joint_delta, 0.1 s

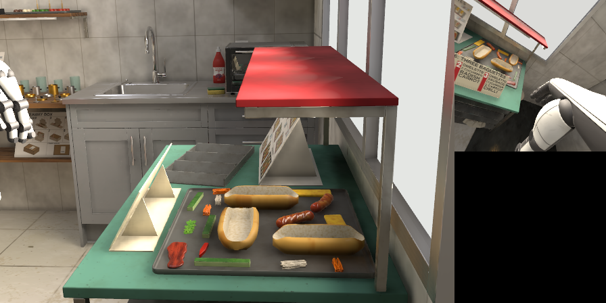R joints 26 -14 115 7 55 -51, 518 -141 303, 0 0 -100, 100 0 0, 136, tips 21 -16 175, 30 148 177, 6 149 178, -18 150 173, -40 147 146. Torso joints 517. Base. Camera 1351 -956 540, -36 90 -27, 93 36 -2

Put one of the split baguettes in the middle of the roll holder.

R498501498496501503500t500500500 B527515517
